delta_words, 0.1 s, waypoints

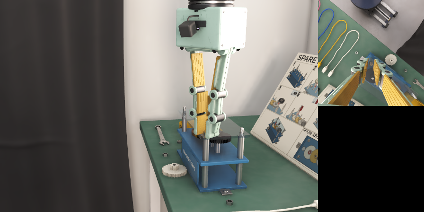R 101 219 680, 0 100 0, -64 0 77, 20. Base. Camera 370, 0 25 97, 100 0 0

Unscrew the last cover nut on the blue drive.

R down 1 cw 7 open 1 B501500500
